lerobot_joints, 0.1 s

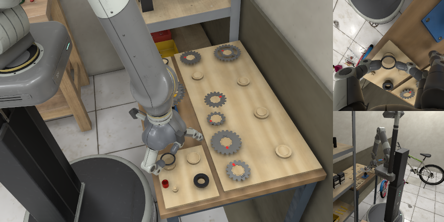R joints 27 38 3 127 -12 17 -72, 433 -167 840, 0 0 -100, 63 77 0, 33, tips 0 -29 158, 30 110 168, 0 27 160, -30 110 168. Torso joints 822. Base. Camera 507 -669 1567, -8 68 -73, 99 0 -11
{"j1.pos": 26.5, "j2.pos": 38.3, "j3.pos": 2.8, "j4.pos": 127.2, "j5.pos": -12.3, "j6.pos": 17.0, "j7.pos": -71.6, "grip.pos": 22, "thumb_x.pos": 0.0, "thumb_y.pos": -29.3, "thumb_z.pos": 157.6, "index_x.pos": 30.3, "index_y.pos": 109.5, "index_z.pos": 168.3, "middle_x.pos": 0.0, "middle_y.pos": 27.4, "middle_z.pos": 159.9, "ring_x.pos": -30.3, "ring_y.pos": 110.0, "ring_z.pos": 168.2, "t1.pos": 821.8, "forward.pos": 0.0, "left.pos": 0.0, "turn_left.pos": 0.0}

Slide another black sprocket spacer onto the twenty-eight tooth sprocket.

{"j1.pos": 26.8, "j2.pos": 37.2, "j3.pos": 3.1, "j4.pos": 127.3, "j5.pos": -12.5, "j6.pos": 18.1, "j7.pos": -72.0, "grip.pos": 12, "thumb_x.pos": 0.0, "thumb_y.pos": -26.5, "thumb_z.pos": 156.5, "index_x.pos": 30.3, "index_y.pos": 108.6, "index_z.pos": 169.2, "middle_x.pos": 0.0, "middle_y.pos": 24.0, "middle_z.pos": 158.5, "ring_x.pos": -30.3, "ring_y.pos": 107.8, "ring_z.pos": 169.0, "t1.pos": 821.8, "forward.pos": 0.1, "left.pos": 0.0, "turn_left.pos": 0.0}
